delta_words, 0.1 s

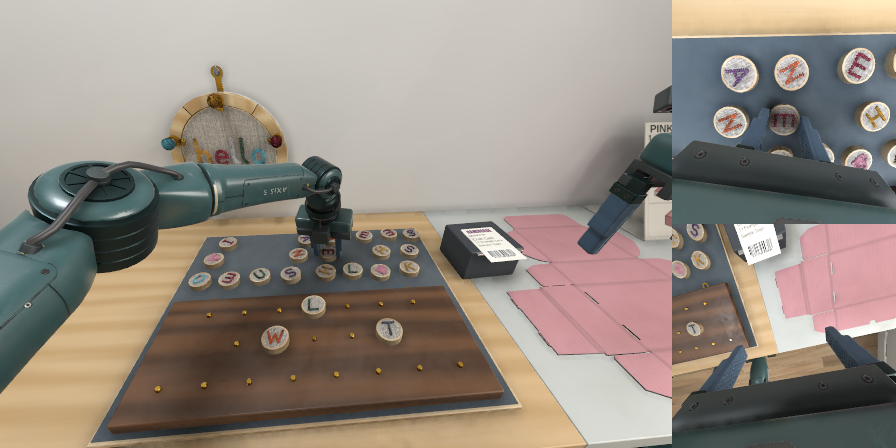R 358 184 260, 0 99 14, 100 -1 7, 110. L -19 385 499, 4 97 25, 98 0 -18, 40. Base. Camera 412, 0 53 85, 100 0 0

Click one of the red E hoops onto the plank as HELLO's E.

R right 0 L up 14 close 10 B500500500
